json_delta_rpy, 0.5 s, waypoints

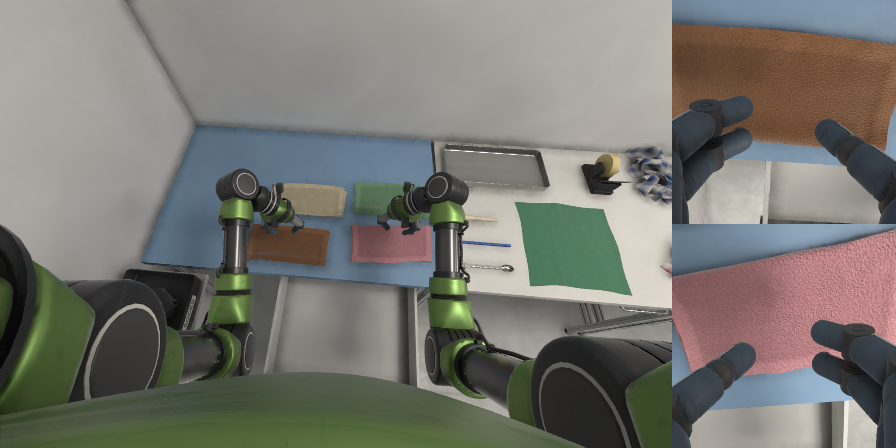R 497 -133 911, 5 0 -100, 1 -100 0, 35, tips 0 -27 145, 12 26 147, -12 25 146. L 460 197 911, 5 0 -100, 0 -100 0, 40, tips 0 29 145, 12 -28 147, -12 -28 146. Base. Head 6 63. Camera 98 6 1692, 45 5 -89, 10 -99 0

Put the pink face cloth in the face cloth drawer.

{"right": {"position": {"x": -10.3, "y": -6.0, "z": -91.3}, "rotation": {"roll": -0.3, "pitch": 2.7, "yaw": -0.6}, "grip": 0.38, "thumb": {"thumb_x": 0.0, "thumb_y": -6.0, "thumb_z": 0.0}, "index": {"index_x": 0.0, "index_y": 6.0, "index_z": 0.0}, "middle": {"middle_x": 0.0, "middle_y": 7.0, "middle_z": 0.0}}, "left": {"position": {"x": -1.4, "y": 0.1, "z": 0.6}, "rotation": {"roll": 0.0, "pitch": -0.1, "yaw": 0.0}, "thumb": {"thumb_x": 0.0, "thumb_y": 0.7, "thumb_z": 0.4}, "index": {"index_x": 0.0, "index_y": -0.8, "index_z": 0.2}, "middle": {"middle_x": 0.0, "middle_y": -0.6, "middle_z": 0.2}}, "head": {"pan": 0.1, "tilt": 0.0}}
